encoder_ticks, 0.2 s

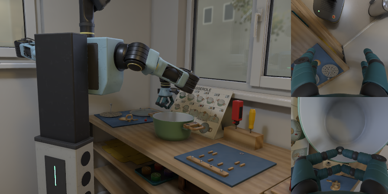R joints 58 39 -61 91 -114 98 57, 506 -201 143, -2 0 -100, -97 23 1, 8, tips 19 -11 109, 19 13 109, -19 10 106, -19 -2 105. L joints 135 80 -124 132 -78 93 158, 350 287 289, -1 0 -100, -30 95 0, 112, tips 19 66 131, 19 -66 131, -19 -66 131, -19 66 131. Torso joints 741. Base. Camera -799 -678 446, 89 42 -16, 42 -91 1
2704,2496,1356,3080,749,3159,2693,8,19,-11,109,19,13,109,-19,10,106,-19,-2,105,3581,2955,639,3549,1166,3107,3844,112,19,66,131,19,-66,131,-19,-66,131,-19,66,131,741,0,0,2048

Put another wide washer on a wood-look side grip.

2769,2326,1319,2887,716,3138,2624,0,19,-6,106,19,3,101,-19,7,104,-19,0,104,3581,2957,639,3549,1166,3107,3843,112,19,66,131,19,-66,131,-19,-66,131,-19,66,131,741,0,0,2048
